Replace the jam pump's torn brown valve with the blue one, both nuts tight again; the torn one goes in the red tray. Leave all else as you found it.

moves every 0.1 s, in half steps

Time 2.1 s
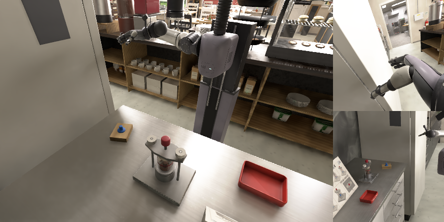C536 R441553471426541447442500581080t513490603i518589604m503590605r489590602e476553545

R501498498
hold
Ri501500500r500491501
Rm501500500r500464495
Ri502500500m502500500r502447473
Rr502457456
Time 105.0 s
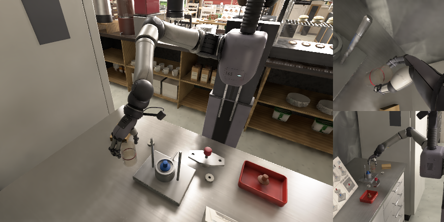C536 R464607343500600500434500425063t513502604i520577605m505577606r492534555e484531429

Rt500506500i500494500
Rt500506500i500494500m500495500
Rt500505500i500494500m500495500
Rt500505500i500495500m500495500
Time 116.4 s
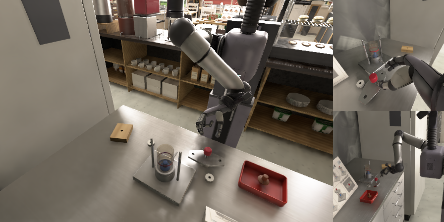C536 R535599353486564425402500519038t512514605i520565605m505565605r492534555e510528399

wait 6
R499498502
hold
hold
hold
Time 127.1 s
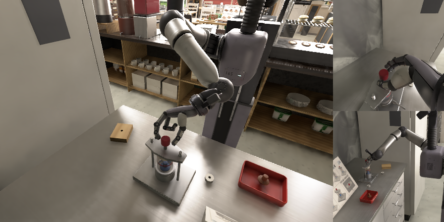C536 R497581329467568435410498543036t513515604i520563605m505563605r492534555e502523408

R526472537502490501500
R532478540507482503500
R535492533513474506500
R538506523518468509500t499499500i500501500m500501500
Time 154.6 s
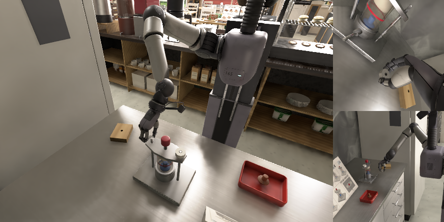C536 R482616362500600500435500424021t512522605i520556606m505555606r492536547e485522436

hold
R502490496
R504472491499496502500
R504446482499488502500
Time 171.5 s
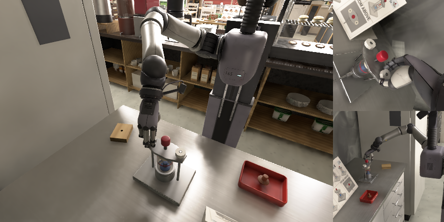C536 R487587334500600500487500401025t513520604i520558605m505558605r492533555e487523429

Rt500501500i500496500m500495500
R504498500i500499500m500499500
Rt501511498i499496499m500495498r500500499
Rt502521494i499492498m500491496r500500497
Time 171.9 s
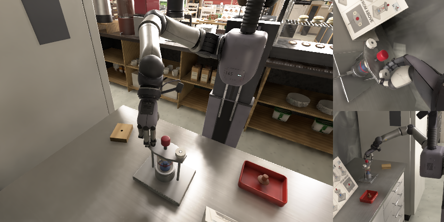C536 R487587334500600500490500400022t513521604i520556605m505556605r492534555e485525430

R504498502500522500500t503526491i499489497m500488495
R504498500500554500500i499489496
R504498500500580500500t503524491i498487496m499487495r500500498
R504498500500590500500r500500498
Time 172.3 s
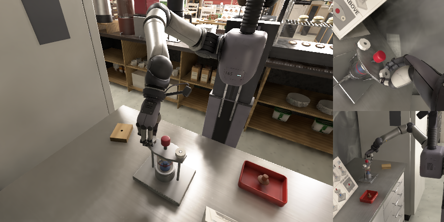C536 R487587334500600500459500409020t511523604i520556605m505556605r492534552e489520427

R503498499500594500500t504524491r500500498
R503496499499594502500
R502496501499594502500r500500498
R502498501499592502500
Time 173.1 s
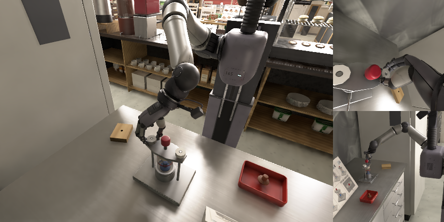C536 R487587334500600500405500468020t512523604i520556605m505555605r492535548e504514412

hold
Rr500501499
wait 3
Rt503517495i499492498m500492497
R502496501500494500500t501504499i500498499m500498499
R502496501500458500500t500499500i500501500m500501500
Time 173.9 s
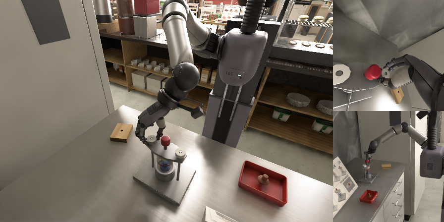C536 R487587334500600500406500466022t513522604i520556605m505556605r492536547e504514412

R502496501500416500500t500498500i500502500m500502500
R503496504500388500500t499497500i500504500m500504500
R503498504500380500500t499497500i500504500m500504500
R504498502500382500500
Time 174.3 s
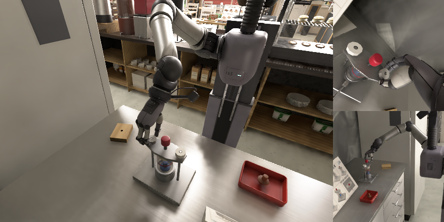C536 R487586334500600500440500420028t512519605i520560605m505560605r492536547e494515423

R503498499499388502500t500503500i500499500m500498500r500498506e433576552
R501498498497418501500t501506500i500495500m501495500r500498508
R499500502498456499500m501495500
Rt500505500i500495500m500500499
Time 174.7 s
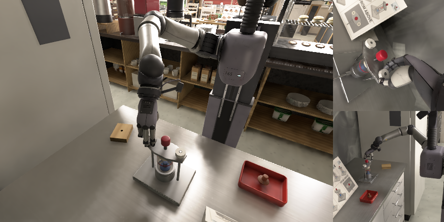C536 R486586334500600499490499401024t513521605i520558605m506558606r492533555e485526430

Rt500506498i499498499m500497498
Rt500515495i499493498m499492497r500501498
Rt502521493i498490497m500488496r500500497
R503498499500522500500t501517495i499491498m500490497
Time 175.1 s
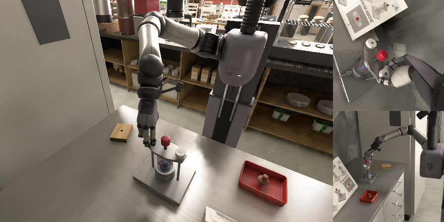C536 R486586334500600500490500401021t513524604i520557605m505557605r492534553e485527430

R504498500502554501500r500500498e521466484
R504498500502580501500r500500498
R504498502499590502500r500500498
R502498501499592502500t503520493i498491497m499489496r500500498
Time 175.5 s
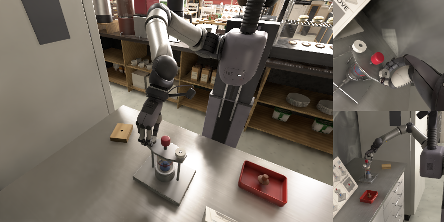C536 R487586334500600500446500416021t511524604i521557605m505557605r492534551e490520426

R502498501499594502500t504522492i498489497m499488496r500500498
R502498501499594502500t504523491m499487495r500501498
R502498501499592502500r500501498
R502498501500570500500
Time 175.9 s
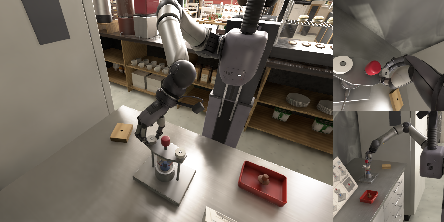C536 R487586334500600500412500453020t513524604i521557605m504556605r492535548e499516416

R502498501500538500500i498489496r500501499
hold
hold
hold
Rt502516495i498493498m501492497
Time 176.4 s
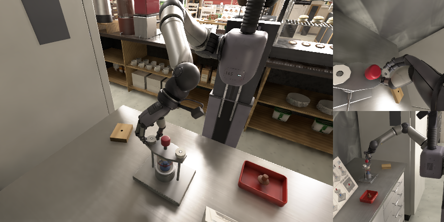C536 R487586334500600500405500468020t513524604i521556605m504556605r492536547e501516413

R501498503500494500500t500504499i500498499m500498499
R501498503500458500500t500499500i500501500m500501500
R502498501500418500500t500498500i500502500m499502500
R502498501500388500500t499497500i500504500m500503500
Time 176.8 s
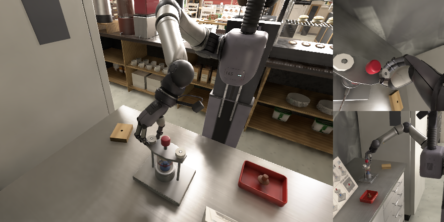C536 R487586334500600500419500441025t513521604i521558605m504558605r492536547e498516417

R501498503500380500500m500503500
R502498501500382500500i500501500m500502500
R503498499498388499500t500502500i499500501m501499500r500498505
R503496499497416501500t500505500i499497501m501496500r500498508e457560533
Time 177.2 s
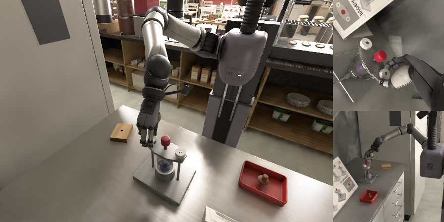C536 R487587334500600501478501402027t513520604i521561605m504560605r492534550e487523428

R503496499497454501500i499496500m501496500
Rt500502500i500494500m501495500
Rt500499500i500494500m501500500
Rt500507498i499497499m500497499
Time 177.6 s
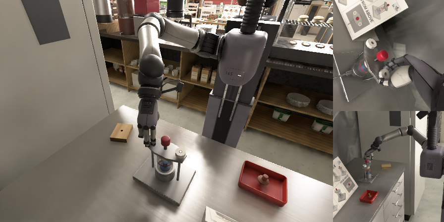C536 R487586334499600500490500400024t513520605i520556606m506557605r492534555e484528430

Rt501518495i499494498m499493497r500500498
R501498503500522500500t502527490i498491496m499489495
R502498501500554500500i499490497r500500497
R502498501500580500500i498488497m500488496
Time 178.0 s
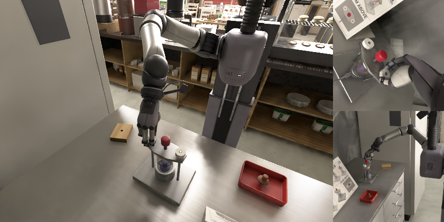C536 R487586334500600500471500404020t513524604i520556605m505557605r492534553e485525429

R502496501498590499500m500488495r500500498
R500498500498592499500t502523491m500487495r500500498
R500498500499594502500r500500498
R500498500499594502500
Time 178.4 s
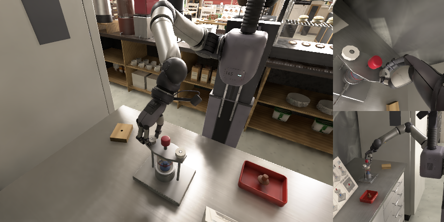C536 R487586334500600500424500435020t513524604i520556605m506557605r492534550e493518422

R500498500499592502500r500501498
R501496503500570500500
R501496503500538500500
R501498503500514500500t502524491r500501498
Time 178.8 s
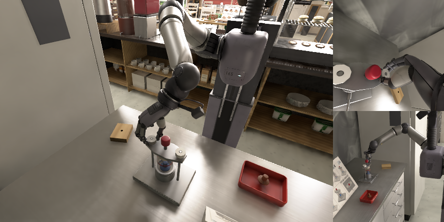C536 R487586334500600500405500468020t513524604i520556605m506557605r492535549e500517413

hold
hold
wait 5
Rt501513496i499494498m499494498
R501498503500492500500t499500500i500499500m500499500
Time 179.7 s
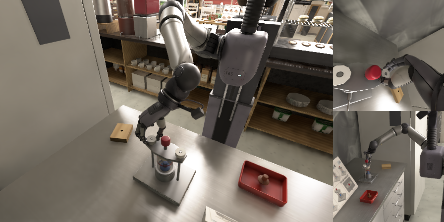C536 R487586334499600500405499469021t513523604i520556605m505557605r492535547e501517413

R501498503500456500500t500499500i500502500m500501500
R501498503501416498500t500498500i500503500m500503500
R503498504501386498500t500498500i500504500m500504500
R503498504500378500500t499497500i500504500m500504500
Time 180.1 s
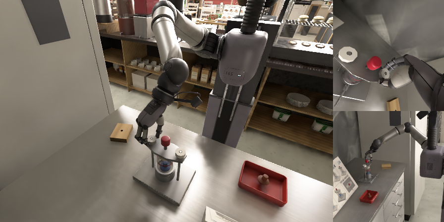C536 R486586334500600501432501427027t514520605i520560606m506560605r492535547e494517421

R502496501498380499500m500501500
R505496498498386499500t499502500i500497500m500498500r500499504
R503496499497416501500t499506500i500494500m500495500r500498509e460556532
R503498499496452500500i500494500m500495500r500499508
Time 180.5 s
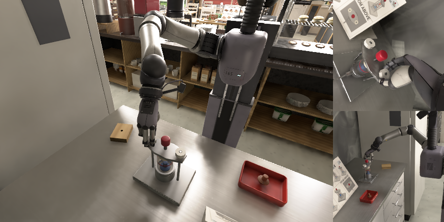C536 R487586334499600500487500401024t513521605i520558606m505558605r492534553e485526430

Rt500505500i500498500m500498500
Rt500506499i499495499m500498499r500500501
R504498500500500500500t501516495i499491497m500493497r500500498
R503498499500502500500t502524490i498486495m499489495
R503498499500524500500t502524490m499489495r500500497
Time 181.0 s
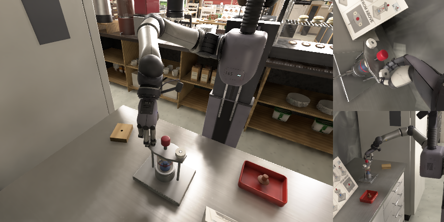C536 R486586334500600500491500400021t513523605i520557605m505557605r492534554e484528430

R504496500500554500500t503525491i498486496m499489496
R504496500500578500500r500500498
R502496501500590500500r500500498
R502496501499594502500r500500498
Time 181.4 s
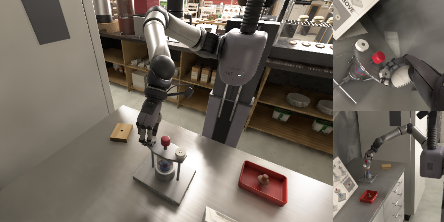C536 R487587334500600500452500412020t511524604i520556605m504556605r492534551e489521427

R502496501499594502500
R502496501499594502500r500500498
R502496501499592502500
R502496501499570502500
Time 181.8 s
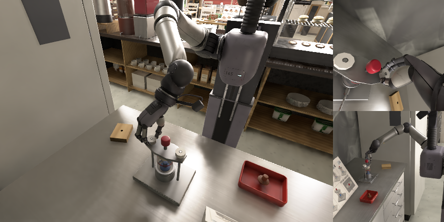C536 R487586334500600500412500452019t510524604i520556605m504556605r492534549e498517417

Rt507525490r500501498
R501496503500514500500
hold
hold
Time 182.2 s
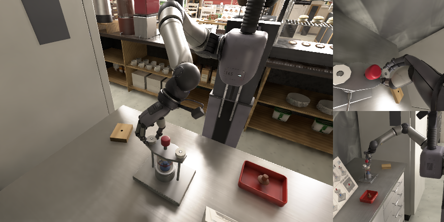C536 R487586334500600500405500468019t509524604i521556605m504556605r492535547e500517413

Rt508522492m500490496r500501500
Rt504510498i499494499m500495499
Rt500499500i500501500m500501500r500499500
Rt500499500i500502500m500502500r500499500
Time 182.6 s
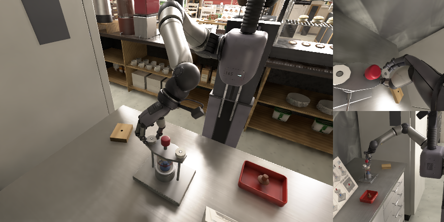C536 R487586334500600500405500468022t510522605i521557606m504557605r492535547e500517413

Rt500498500i500503500m500503500
Rt500497500i500504500m500504500
Rt501493500i500506500m500506500r500500503
Rt502494500i499505500m500504500r500499505
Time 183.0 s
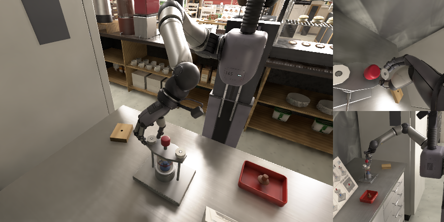C536 R487586334500600500405500468030t510519604i521561606m504561605r492534548e500517413

Rt502496500m501502500r500500506
Rt502499500r500500505
Rr500500503
hold
Rr500500501
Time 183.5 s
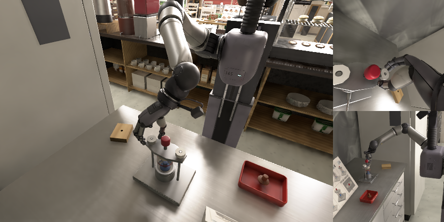C536 R487586334500600500405500468036t512515604i520564606m505563605r492534555e500517413

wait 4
R502500501
hold
hold
hold
R504482500
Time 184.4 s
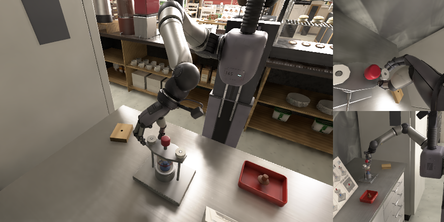C536 R487586334500600500405500468036t512515604i520564606m505563605r492534555e500517413

R504464500
R505444498500494500500
R508438497500486500500
R514444494500474500500
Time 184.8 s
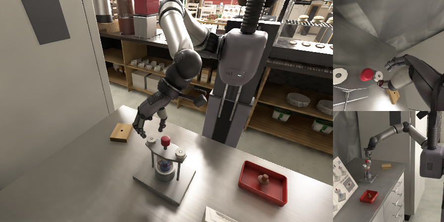C536 R487577333500600500407500463036t512515604i520564606m505563605r492534555e501514415

R520460492500464500500t500499500m500501500
R524474487500458500500
R527484486500458500500
R527490486500458500500
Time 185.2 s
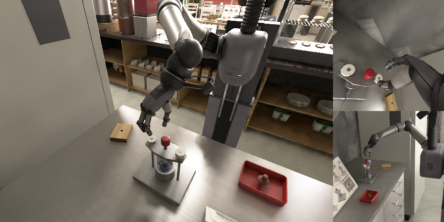C536 R491573331500600500419500441037t512514604i520564606m505564605r492534555e499513419

R526494488500456500500
R524496487498456499500
R524496487500456500500
R527496486500458500500
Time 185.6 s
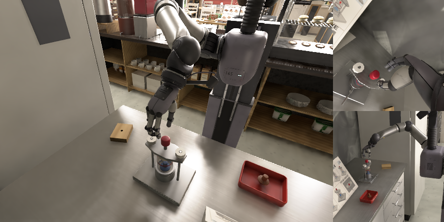C536 R495572329500600500438500421037t512514604i520564606m505564605r492534555e496514421

R527498486500458500500
R527498486498458499500
R527500486500458500500
R526500488500458500500
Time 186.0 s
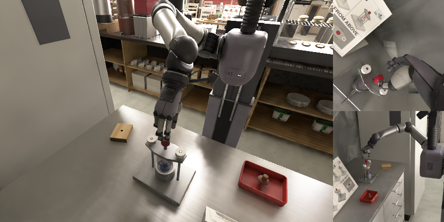C536 R500572326500600500461500408037t512514604i520564606m505564605r492534555e494517421

R524502487500458500500
R524504487500456500500
R527506486500456500500
R527510486500458500500
